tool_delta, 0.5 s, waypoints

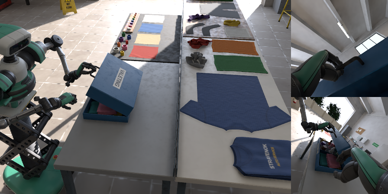R -437 990 1307, 22 88 41, 44 -47 77, 30, tips 15 24 124, 24 69 125, 6 69 125, -10 40 66, -21 39 59. L -349 955 1656, 99 4 -11, -4 100 0, 0, tips 16 -41 123, 24 -52 125, 7 -49 124, -10 -43 56, -22 -42 51. Base. Camera 2002, 0 58 81, 100 0 0

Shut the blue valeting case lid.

R500500500500500500501t500500500i500500500m500500500r500500500l500500500 L500558468500500500501t499487495i497508497m499506497r500500500l500500500
